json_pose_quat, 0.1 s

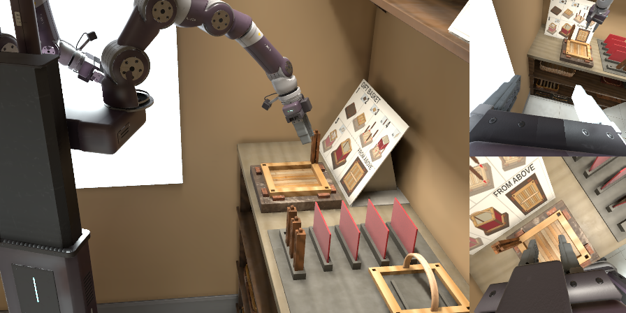R 350 -635 1040, -2 -43 -90, -100 6 0, 39. L 335 -29 1169, 37 -75 -54, -90 -44 -1, 94. Base. Camera -1215 -792 1762, 87 21 -45, 24 -97 0
{"right": {"position": [0.350, -0.635, 1.040], "rotation": [0.159, 0.670, -0.710, 0.152], "gripper": 0.039}, "left": {"position": [0.335, -0.029, 1.169], "rotation": [0.250, 0.743, -0.468, 0.408], "gripper": 0.094}, "base": [0.000, 0.000, 0.000]}

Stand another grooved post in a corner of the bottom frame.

{"right": {"position": [0.292, -0.635, 1.040], "rotation": [0.175, 0.585, -0.781, 0.132]}, "left": {"rotation": [0.251, 0.742, -0.467, 0.409]}}
